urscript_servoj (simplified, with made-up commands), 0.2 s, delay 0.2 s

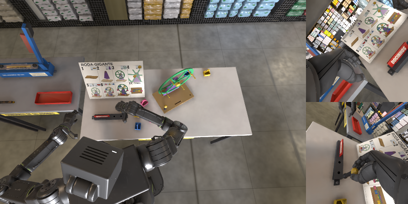R joints 13 35 -36 119 30 -67 10, 434 -105 140, 2 0 -100, 80 61 2, 16, tips 12 25 104, 20 53 105, 5 54 105, -8 35 48, -18 34 44. L joints 38 62 -72 115 3 -30 56, 497 179 161, 36 -10 -93, -78 51 -36, 28, tips 13 -19 104, 20 -59 105, 5 -60 105, -8 -34 55, -18 -32 50. Torso joints 813. Base. Camera 33 -164 1228, 33 -14 -93, -38 -93 1
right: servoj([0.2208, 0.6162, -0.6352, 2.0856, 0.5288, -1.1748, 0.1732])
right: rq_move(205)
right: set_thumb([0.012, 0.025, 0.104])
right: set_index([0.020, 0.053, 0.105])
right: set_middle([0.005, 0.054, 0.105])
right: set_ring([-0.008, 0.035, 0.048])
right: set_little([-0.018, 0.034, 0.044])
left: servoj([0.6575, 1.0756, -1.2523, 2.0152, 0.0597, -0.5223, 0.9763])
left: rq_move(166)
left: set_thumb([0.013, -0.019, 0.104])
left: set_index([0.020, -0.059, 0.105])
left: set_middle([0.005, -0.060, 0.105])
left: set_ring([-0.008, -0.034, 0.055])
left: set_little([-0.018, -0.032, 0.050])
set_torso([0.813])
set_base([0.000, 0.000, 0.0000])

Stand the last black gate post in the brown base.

right: servoj([-0.0463, 0.9143, -0.3443, 2.3283, 0.5725, -1.0913, 0.3429])
right: rq_move(251)
right: set_thumb([0.013, 0.035, 0.102])
right: set_index([0.019, 0.048, 0.103])
right: set_middle([0.005, 0.049, 0.103])
right: set_ring([-0.009, 0.036, 0.047])
right: set_little([-0.018, 0.034, 0.043])
left: rq_move(167)
left: set_little([-0.018, -0.032, 0.049])
